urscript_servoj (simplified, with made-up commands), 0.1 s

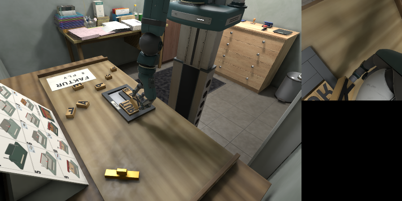R joints -14 56 109 0 -75, 519 85 106, 19 -55 -81, 15 83 -53, 30, tips 15 15 125, 16 76 125, 7 45 64. Torso joints 892. Camera 894 470 534, -60 -51 -62, -67 74 4
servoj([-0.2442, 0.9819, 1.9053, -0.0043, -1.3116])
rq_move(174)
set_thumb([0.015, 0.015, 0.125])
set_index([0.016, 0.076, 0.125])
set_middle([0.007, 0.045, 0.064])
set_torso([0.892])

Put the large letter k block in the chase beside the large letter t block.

servoj([-0.2125, 1.0039, 1.8169, 0.2219, -1.5525])
rq_move(214)
set_thumb([0.015, 0.021, 0.123])
set_index([0.016, 0.070, 0.125])
